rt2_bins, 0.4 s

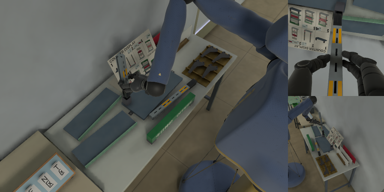R 753 144 309, 85 -4 -53, -3 99 -12, 28, tips 0 -25 176, 15 26 178, -15 25 178. Base. Camera 88 741 1399, 38 -43 -81, -76 -65 -1

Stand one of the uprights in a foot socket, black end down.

0 126 128 113 129 122 130 232 128 128 128 128 128 128 128 128 128 128 128 128
